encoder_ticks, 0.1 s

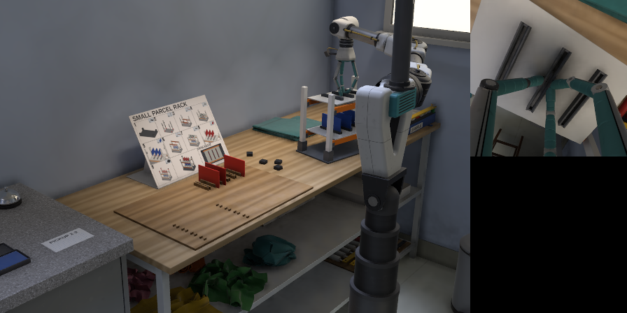R joints 108 70 -97 68 93 -101 100, 527 -668 261, -3 3 -100, -22 -98 -2, 7, tips 0 -14 199, 4 6 197, -4 6 197. Torso joints 368. Base. Camera -733 1627 945, 59 -72 -36, -78 -63 0
3278,2845,941,2817,3108,899,3187,7,0,-14,199,4,6,197,-4,6,197,368,0,0,2048

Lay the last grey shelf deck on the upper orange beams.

3279,2875,946,2866,3102,918,3207,27,0,14,188,-19,-13,183,19,-12,183,368,0,0,2048
